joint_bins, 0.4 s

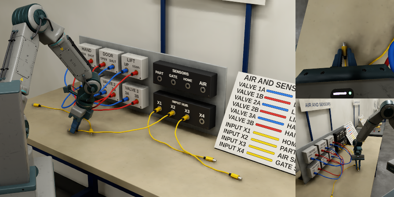R joints 19 35 -29 119 55 51 -147, 426 -225 18, 21 34 -92, 85 -52 1, 14. Torso joints 474. Base. Camera -1398 -139 847, 91 -19 -36, -21 -98 -1

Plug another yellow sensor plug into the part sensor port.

125 110 116 132 125 130 161 0 128 128 128 128
